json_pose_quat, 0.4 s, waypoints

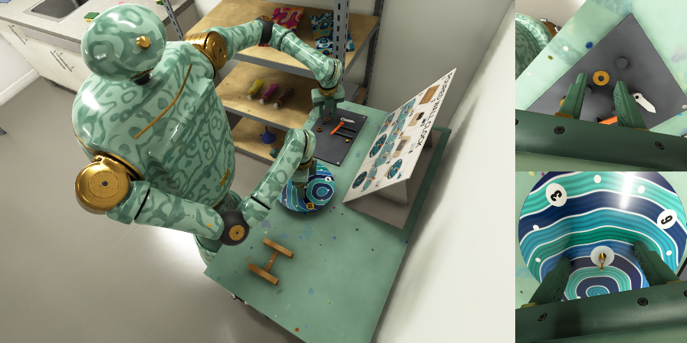R 372 95 58, 0 0 -100, -20 98 0, 80. L 360 432 36, 0 0 -100, 90 44 0, 35. Base. Camera 571 -381 903, -35 46 -82, 91 38 -18
{"right": {"position": [0.372, 0.095, 0.058], "rotation": [0.001, 0.100, -0.995, 0.002], "gripper": 0.080}, "left": {"position": [0.360, 0.432, 0.036], "rotation": [0.002, 0.531, 0.847, 0.000], "gripper": 0.035}, "base": [0.000, 0.000, 0.000]}

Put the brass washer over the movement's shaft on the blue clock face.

{"right": {"position": [0.372, 0.095, 0.052], "rotation": [0.007, 0.438, -0.899, 0.000]}, "left": {"position": [0.360, 0.433, 0.018]}}
